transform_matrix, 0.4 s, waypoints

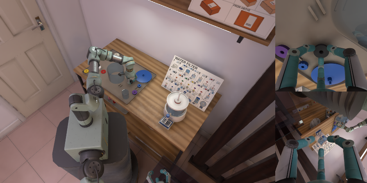R 355 -248 298, -1 76 -64, -1 64 76, 40, tips 0 -28 147, 24 14 147, -24 14 147. L 265 598 26, 0 0 -100, -64 77 0, 37, tips 0 27 146, 23 -14 146, -23 -14 146. Base. Camera 255 -423 1268, 4 59 -81, 100 -9 -2
right matrix: -1.000 -0.006 -0.011 0.355 -0.013 0.644 0.765 -0.248 0.003 0.765 -0.644 0.298; gripper: 0.040; thumb: 0.000 -0.028 0.147; index: 0.024 0.014 0.147; middle: -0.024 0.014 0.147
left matrix: -0.769 -0.639 -0.001 0.265 -0.639 0.769 0.001 0.598 0.000 0.001 -1.000 0.026; gripper: 0.037; thumb: 0.000 0.027 0.146; index: 0.023 -0.014 0.146; middle: -0.023 -0.014 0.146
base: 0.000 0.000 0.000

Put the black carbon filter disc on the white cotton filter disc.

right matrix: -1.000 -0.007 -0.011 0.354 -0.013 0.644 0.765 -0.249 0.002 0.765 -0.644 0.299; thumb: 0.000 -0.029 0.147; middle: -0.025 0.014 0.147
left matrix: -0.769 -0.639 0.000 0.281 -0.639 0.769 0.000 0.581 0.000 0.000 -1.000 0.121; gripper: 0.022; thumb: 0.000 0.016 0.143; index: 0.011 -0.006 0.140; middle: -0.009 -0.005 0.141
